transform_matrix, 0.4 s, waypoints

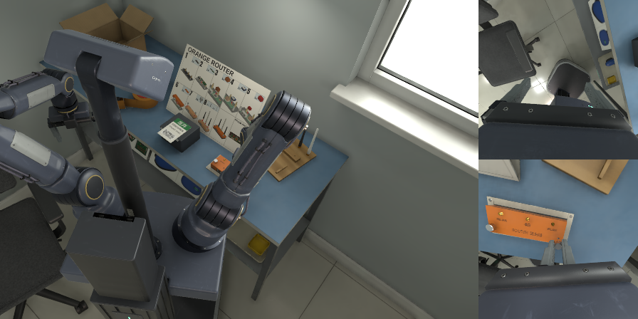R 303 -273 71, 0 0 -100, -28 -96 0, 13. L 279 299 213, 0 0 -100, 41 -91 0, 110. Base. Camera -443 -239 1119, 62 0 -79, 11 -99 8
right matrix: 0.959 -0.285 -0.001 0.303 -0.285 -0.959 0.002 -0.273 -0.001 -0.002 -1.000 0.071; gripper: 0.013
left matrix: 0.914 0.406 0.001 0.279 0.406 -0.914 0.001 0.299 0.001 -0.001 -1.000 0.213; gripper: 0.110
base: 0.000 0.000 0.000

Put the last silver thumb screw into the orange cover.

right matrix: 0.959 -0.285 0.001 0.302 -0.285 -0.959 0.001 -0.273 0.000 -0.001 -1.000 0.060; gripper: 0.000
left matrix: 0.914 0.406 0.000 0.279 0.406 -0.914 0.001 0.299 0.000 -0.001 -1.000 0.213
